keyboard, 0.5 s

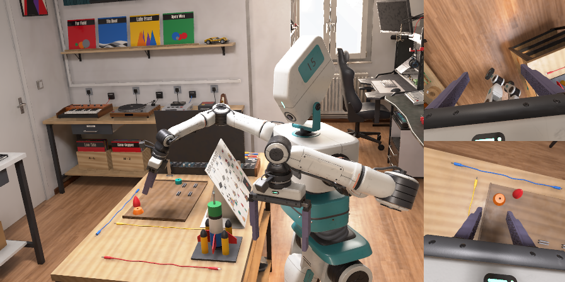R -338 747 1685, -40 91 8, 17 -1 99, 60. L 142 607 971, 0 100 0, -88 0 48, 128. Base. Camera 890, -2 31 95, 100 7 0

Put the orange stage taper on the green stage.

R> a55 f65 w26 e13
